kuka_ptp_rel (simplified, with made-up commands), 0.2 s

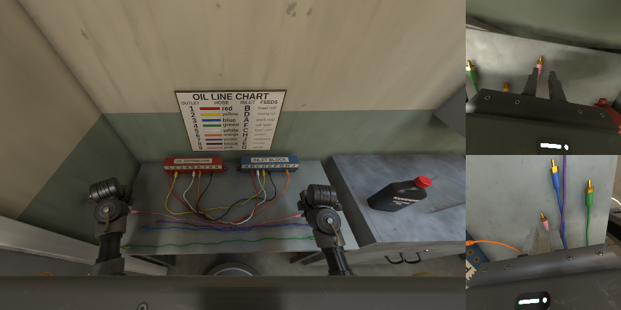R joints -5 8 -4 115 13 -105 82, 389 -311 59, 10 -7 -99, -100 -2 -10, 21. L joints 0 11 17 105 14 -100 57, 411 470 60, 11 17 -98, 99 -6 10, 21. Torso joints 930. Base. Head 0 50. Camera 127 0 771, 64 0 -77, 0 -100 0

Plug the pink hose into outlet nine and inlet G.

R: PTP_REL {A1 0.17, A2 -0.29, A3 0.01, A4 -1.23, A5 -0.61, A6 0.26, A7 -1.82}
L: PTP_REL {A1 0.36, A2 0.36, A3 -0.64, A4 -1.49, A5 0.01, A6 -0.23, A7 0.64}
